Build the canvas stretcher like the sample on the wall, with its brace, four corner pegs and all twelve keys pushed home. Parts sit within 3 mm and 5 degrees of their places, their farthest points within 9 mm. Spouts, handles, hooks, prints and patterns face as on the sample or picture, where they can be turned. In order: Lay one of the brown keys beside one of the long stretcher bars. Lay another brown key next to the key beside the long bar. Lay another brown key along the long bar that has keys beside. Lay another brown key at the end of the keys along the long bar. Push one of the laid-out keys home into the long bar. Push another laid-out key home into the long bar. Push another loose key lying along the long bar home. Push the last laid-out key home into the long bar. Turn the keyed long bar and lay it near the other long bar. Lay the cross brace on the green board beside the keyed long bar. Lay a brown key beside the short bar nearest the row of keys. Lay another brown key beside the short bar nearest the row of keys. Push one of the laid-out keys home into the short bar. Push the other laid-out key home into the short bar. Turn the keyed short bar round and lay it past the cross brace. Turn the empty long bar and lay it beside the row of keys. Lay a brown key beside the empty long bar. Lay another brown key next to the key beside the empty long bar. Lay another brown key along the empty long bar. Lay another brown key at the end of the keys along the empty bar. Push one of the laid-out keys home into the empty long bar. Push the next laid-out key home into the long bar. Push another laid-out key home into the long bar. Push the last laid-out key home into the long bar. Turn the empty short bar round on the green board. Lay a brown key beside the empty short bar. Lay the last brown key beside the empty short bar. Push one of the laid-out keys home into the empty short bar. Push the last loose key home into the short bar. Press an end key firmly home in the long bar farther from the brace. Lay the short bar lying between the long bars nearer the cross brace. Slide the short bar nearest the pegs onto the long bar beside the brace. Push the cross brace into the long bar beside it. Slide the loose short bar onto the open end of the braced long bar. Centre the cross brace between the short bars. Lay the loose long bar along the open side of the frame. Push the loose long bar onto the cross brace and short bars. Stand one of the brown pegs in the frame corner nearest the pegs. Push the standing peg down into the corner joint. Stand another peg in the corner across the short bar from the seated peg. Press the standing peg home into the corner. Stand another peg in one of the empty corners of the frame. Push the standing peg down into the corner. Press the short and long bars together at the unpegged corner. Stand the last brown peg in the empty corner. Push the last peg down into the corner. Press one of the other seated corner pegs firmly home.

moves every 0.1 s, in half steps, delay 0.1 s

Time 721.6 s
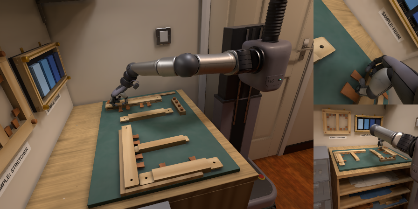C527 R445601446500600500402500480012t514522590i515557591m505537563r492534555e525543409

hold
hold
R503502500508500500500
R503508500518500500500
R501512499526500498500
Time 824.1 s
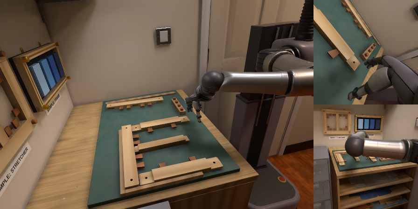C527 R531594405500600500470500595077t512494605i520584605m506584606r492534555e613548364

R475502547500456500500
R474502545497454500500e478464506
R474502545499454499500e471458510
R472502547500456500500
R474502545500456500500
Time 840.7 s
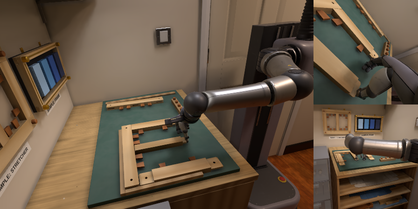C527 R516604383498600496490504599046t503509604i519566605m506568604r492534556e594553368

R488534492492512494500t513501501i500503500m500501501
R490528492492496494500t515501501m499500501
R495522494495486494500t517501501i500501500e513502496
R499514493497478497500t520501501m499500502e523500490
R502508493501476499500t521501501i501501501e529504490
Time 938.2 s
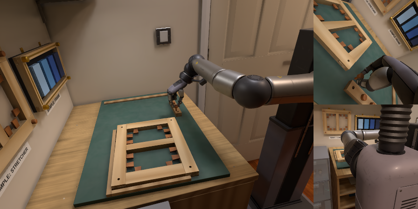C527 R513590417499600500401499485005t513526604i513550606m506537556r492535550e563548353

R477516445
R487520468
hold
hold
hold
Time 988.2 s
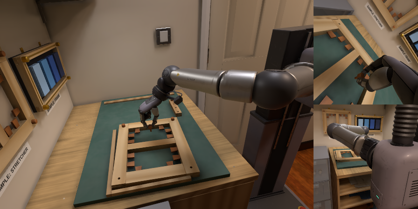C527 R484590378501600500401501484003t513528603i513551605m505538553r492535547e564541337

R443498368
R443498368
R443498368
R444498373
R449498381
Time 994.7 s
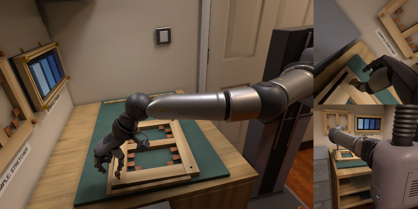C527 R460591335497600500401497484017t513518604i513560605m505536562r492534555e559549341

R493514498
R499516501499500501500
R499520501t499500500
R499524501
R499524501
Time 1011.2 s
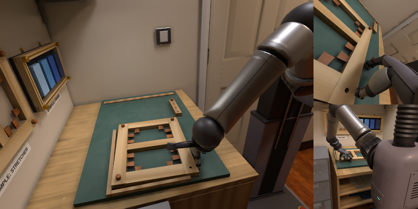C527 R524604352497600499520501598058t505504604i521574605m505577604r492534555e574512345

R485540495490520498500t512493500i498509500e468520515
R487540498490512498500t513494501i499504500m500501502
R493532498490500498500t512502501i499497500m500495501r500500499
R497524500490490498500t512512501i499491500m500489501r500500498
R500516500492482497500t512529496i498483499m499481499r500500497
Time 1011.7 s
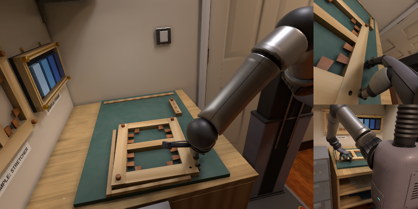C527 R524604352498600500526501597057t502508604i521575605m505580604r492534555e573512346

R504510499494478497500t511535492i498478498m500476497
R507502496500474497500t507487501i500501500m500498501r500500502
R510498493506472497500t504471503i501503500
R510496493507478499500t501472503i501506500m500512502
Rt501482500
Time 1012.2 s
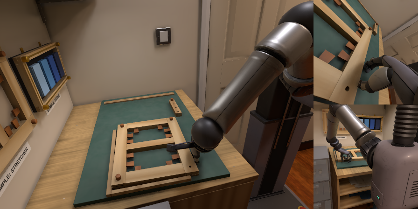C527 R525603353500600502510498599045t513514605i520572605m505571605r492534555e577509345

Rt500489499i500501500
hold
Rt500497500i500499500
Rt500501500
R506498500t500504500
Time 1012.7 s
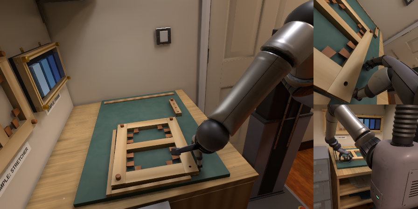C527 R525603352500600503506497600061t513499604i520573605m505573605r492534555e578509344

R508498500t500505500
R510490502
R508476500
R507462502
R504456502e512478516
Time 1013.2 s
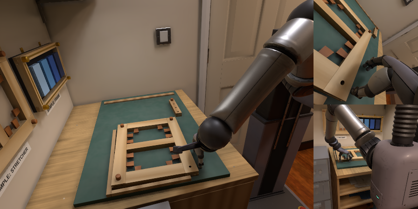C527 R526601352500600503506497600056t513504604i520573605m505573605r492534555e579508344

R501464501
R501478501
hold
hold
hold
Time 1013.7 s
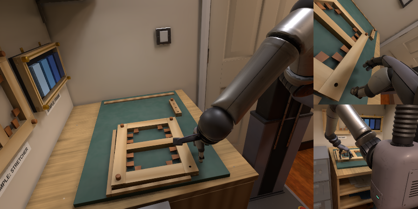C527 R526596353500600503506497600056t513504604i520573605m505573605r492534555e581505346

R503498500
hold
Rt499499501i499503501m500495499
Rt499494501i497508501m499482492
Rt500489500i495512499m499469477
Rt500488499i494512498m500470466
Rt501491498m501483468
Rt500495499
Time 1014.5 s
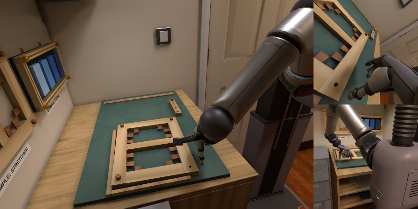C527 R526596353500600503506497600057t513494605i515585605m504542583r492534555e581505346

hold
Rm500499497
hold
Rm500500499
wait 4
R499488514500492500500
R499480525500486500500e517486501
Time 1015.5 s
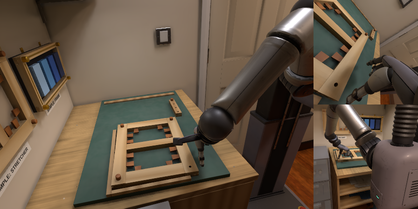C527 R526596353500600503506497600061t513489603i513589604m505537563r492534555e581504347

R499480525e531496477
Re541514450
Re543534431
R501498501500498500500e543544426
Re541554426
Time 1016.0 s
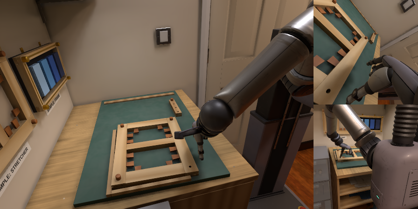C527 R526593356500600503500497600061t513489603i513589604m505537563r492534555e587505341

R501498501e539560430
Re536566432
Re534574437
Re530580441
Re527586446
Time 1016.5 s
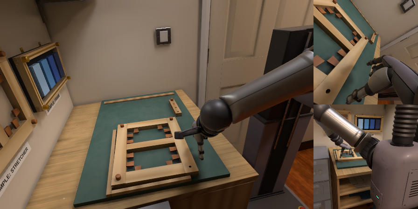C527 R526593356500600503500497600061t513489603i513589604m505537563r492534555e596520324

Re522592453
Re519598458
Re514604465
Re510608472
Re504612480
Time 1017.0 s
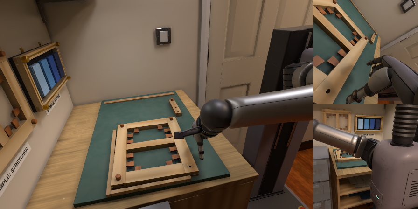C527 R526593356500600503500497600061t512489603i513589604m505537563r492534555e600535317

hold
hold
hold
hold
hold
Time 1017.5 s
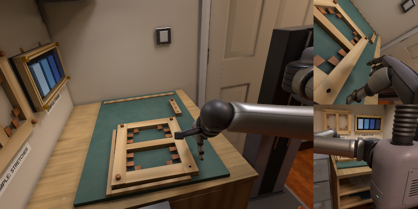C527 R526593356500600503499497600061t512489603i513589604m505537563r492534555e601549314

R499498525500488500500t500513501i499487501
R492500569500466500500t500517501i499484501
R487500608499446499500i500486501
R486500634499434499500t500512500i500487500
R484498644500430500500t500514500i500487500e451516512
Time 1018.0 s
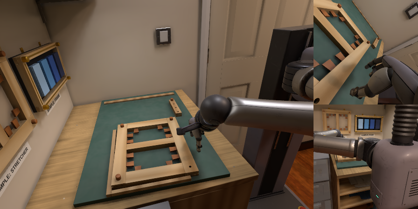C527 R524594367500600502480498598037t512505604i512572605m505537563r492534555e599544315

R485500648503428500500t500514500i500488500
R483496648504426502500t501504500i501496500e405578529
R484496646503426500500t502519496i503481495m500500498r500500498e378654562
R481494649501426501500t500502500i500497500m499500500r500500501e360668589
R476490646501422504500r500500501e353594612
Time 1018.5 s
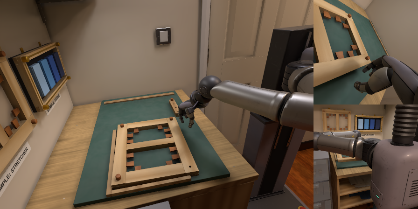C527 R521595396502600501437501578007t514525603i514552603m505537562r492534555e580562323

R477490645501422504500t500513496i501488496m500500499r500500499e356514627
R481492646500422503500t499498501i499502501m501500500r500500499
R483496645500424503500i499505501r500500501
R484498646501426501500m500500501r500500501
R484500646501426501500
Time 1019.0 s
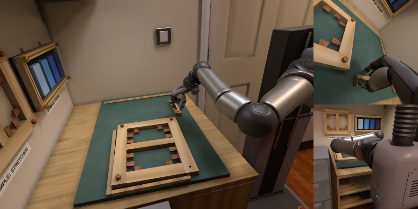C527 R517594423501600500408501539008t512525604i513553605m506537562r492534555e557562345

R486498645501428501500
R488498630499434501500
R492498604499448501500
R496498571501464501500
R501498537
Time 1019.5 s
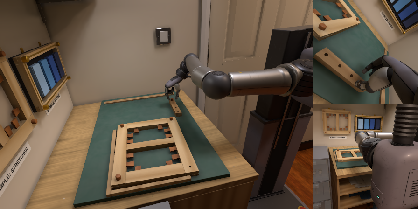C527 R513594452501600499401500489013t512521605i512557605m505537562r492534556e545551386

hold
hold
hold
hold
R501506499
R500516497
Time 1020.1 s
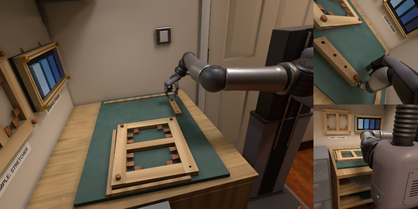C527 R513595455500600500401500484013t512521605i512557605m505537562r492534556e545551389

R500522497
R501520499
R501514499
hold
hold
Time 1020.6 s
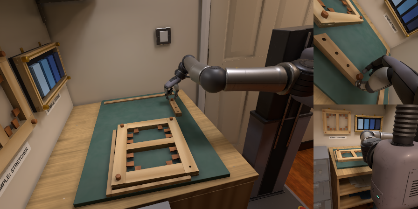C527 R513598455500600501401500484013t512521605i512557605m505537562r492534556e545551389

Rt500507500i500496500
Ri500495500
Rt501507500i501495500
Rt501506500i501495500
Rt500501499i500495500
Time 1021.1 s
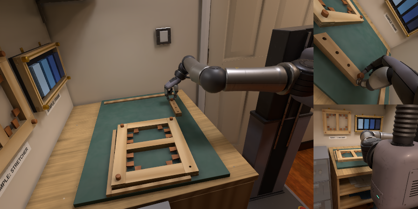C527 R513599455500600500401500484005t512527605i513553605m505537562r492534556e545551389

Rt500504499i500498500
Rt501508498i501494498m500500499r500500499
Rt501511497i502491497m500500497r500500497
Ri501490496
Rt501511496i502488496m500500497
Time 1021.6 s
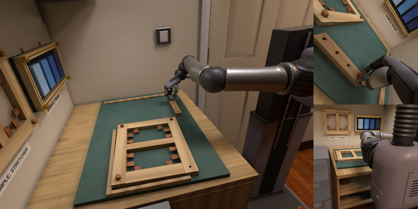C527 R513598455500600501401500484002t512529605i513551606m505537561r492534554e545551389

Rm500500497r500500498
Ri502489497r500500498
Rm500500497r500500498
hold
Rt501511497m500500498r500500498
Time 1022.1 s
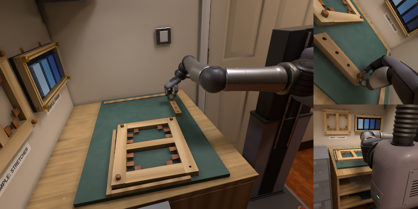C527 R513598455500600500401500484002t512529604i514551606m505537556r492534551e545551389

R503490497m500500498
R503476497
R503460489i501489496m500500498r500501498
R504448475
R504452445
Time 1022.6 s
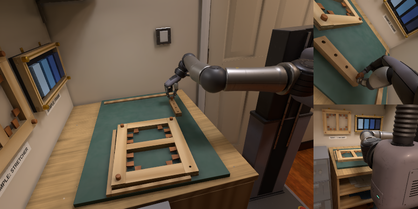C527 R513595454500600500401500484002t512529605i513551606m505537554r492534548e545551388

R506468405
R508484374m500501499r500501499
R509494357
R509496355
R510498353497500500500
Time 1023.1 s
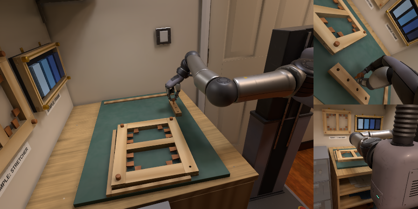C527 R513590433500600501401500484003t512529605i513551605m506538552r492536547e546555370

R510498353
R509498352
R509498352
R510500350
R509498352e594540401
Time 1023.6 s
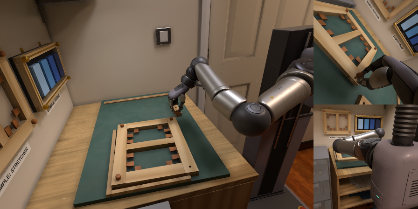C527 R515590400500600500401500484003t512529605i513551605m506538552r492536547e561565340

R509498352
R509498352
R509500352
R509498352e609526442
R509498352
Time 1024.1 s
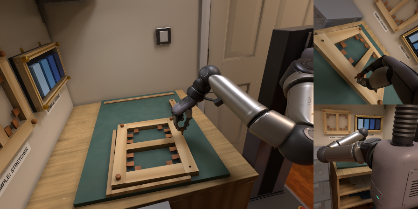C527 R516590370500600500401500484003t512529605i513550605m506538552r492536547e583572324

R509498357
R508498366e589514471
R508504390e567510482
R505516422e549514491
R505520455
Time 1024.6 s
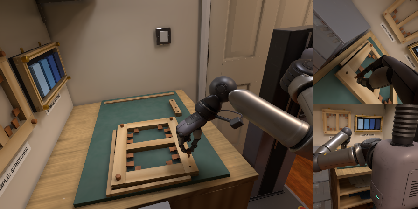C527 R517590347500600500401500484003t512529605i513550605m506538552r492536547e597574318

R502516479
hold
hold
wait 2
R504502502
R504506502
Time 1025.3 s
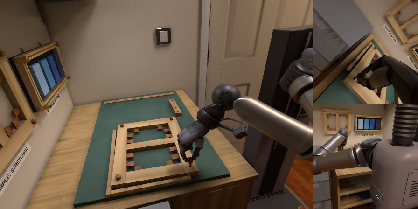C527 R518593342500600500401500484003t512529605i513550605m506538552r492536547e602576318

R504508502
R503506503
R503506503
R501506501
hold
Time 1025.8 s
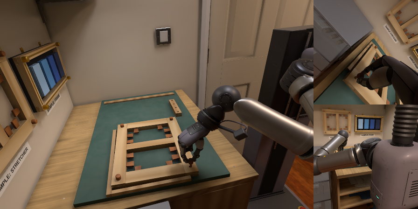C527 R518594343500600500401500484003t512529605i513550605m506538552r492536547e602576318

hold
hold
R503500500
R503496500
R501494501
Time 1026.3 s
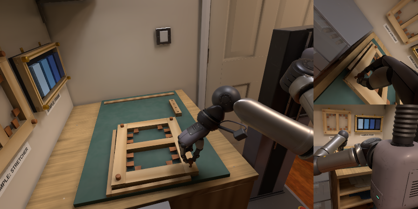C527 R518594343500600500401500484003t512529605i513550605m506538552r492536547e602576318

R498496504
R498500504
R500504503
R501506501
R501506501
